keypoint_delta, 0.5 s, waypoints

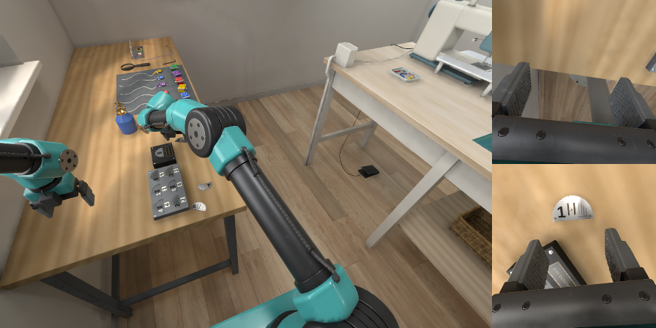R -295 639 749, 0 96 28, 100 0 0, 68. L -495 550 349, 0 100 0, 93 0 36, 94. Camera 700, 0 74 67, 100 0 0

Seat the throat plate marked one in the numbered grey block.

R499521530506495521505496507 L500500500
